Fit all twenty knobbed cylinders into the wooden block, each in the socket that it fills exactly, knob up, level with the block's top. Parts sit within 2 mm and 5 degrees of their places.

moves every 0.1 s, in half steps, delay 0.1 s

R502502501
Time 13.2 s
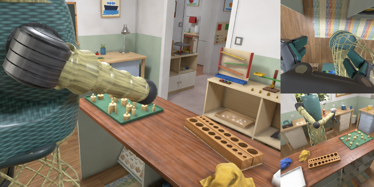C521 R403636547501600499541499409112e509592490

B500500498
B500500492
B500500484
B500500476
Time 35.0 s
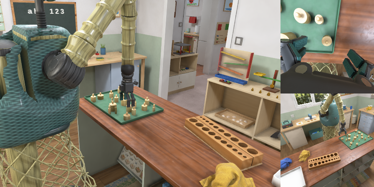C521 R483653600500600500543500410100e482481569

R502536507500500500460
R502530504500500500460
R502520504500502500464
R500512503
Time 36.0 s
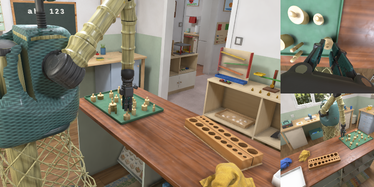C521 R483659601500600500542500409024e482486576

hold
hold
hold
R502512501
R501520498
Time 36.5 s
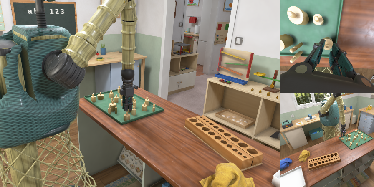C521 R483660601500600500542500409024e482487576

R501530498
R501534498
R500532500
R500522503
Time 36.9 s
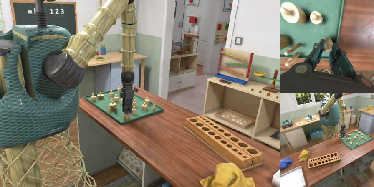C521 R483666600500600500542500409024e482491582

R502512501
R502506501
hold
hold
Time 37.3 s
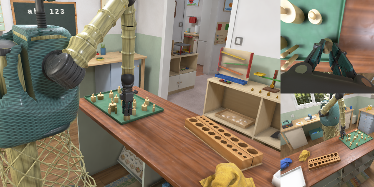C521 R483668600500600500542500409024e481493583

R502502501500498500476
hold
hold
hold
R500502503
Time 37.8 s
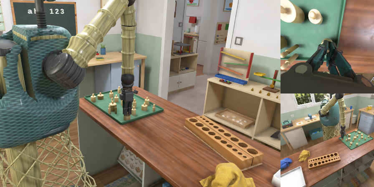C521 R483667600500600500543500410006e481492583

R502488501
R506472500
R519452493
R536438483
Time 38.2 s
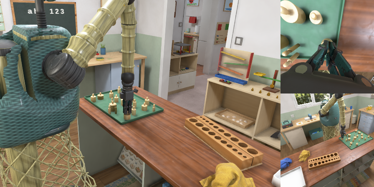C521 R484663599501600500543500410006e482487576

R558442471e538444395
R575452460e552456389
R586466456e550468395
R589476456e542478406
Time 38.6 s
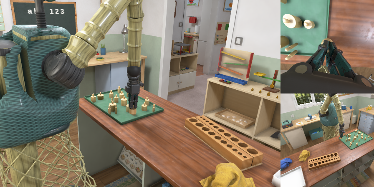C521 R497650592500600501543500410006e496480553

R590484454e538486411
R593488454e535490414
R592496453e533496417
R592498453e530500420
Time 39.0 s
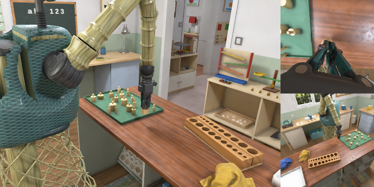C521 R517646581500600500543500410006e509481532

R593500454e530502420
R593502454500500500500e527506423
R595504453e525508423
R595504453e522510423
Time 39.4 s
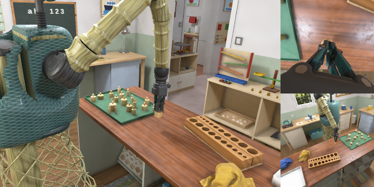C521 R535646571500600500543501410006e517484518

R593502454e519512424
R593502454e516514427
R595504453e514516430
R592504453e514518432
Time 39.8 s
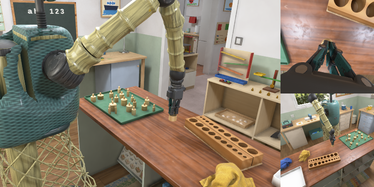C521 R559645558500600500543500410006e526493498

R592504453e511518435
R593504454e510520440
R593504454e509524441
R595502453e509522444
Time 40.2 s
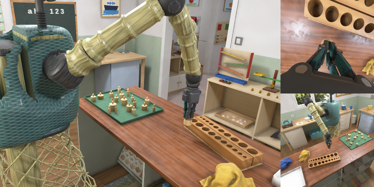C521 R579646547500600500543500410006e531501485

R595502453e509524450
R593504454e508526454
R592504456
R593502454
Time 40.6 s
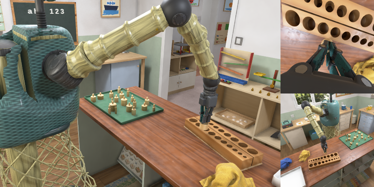C521 R599646536500600500543500410006e536510477

R595504453
R595504453e512536468
R593504454e511536470
R592506456e511536478
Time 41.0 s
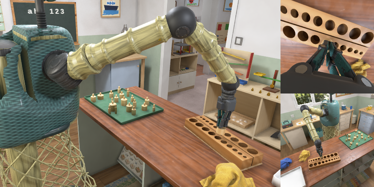C521 R620646525499600500543500410006e540521474

R584506459
R571508467
R556512475
R540516482
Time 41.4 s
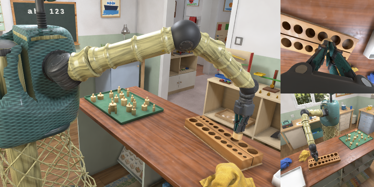C521 R635647516500600500543500410006e544529474

R522520493
R507522501500500500500
R500516503
hold
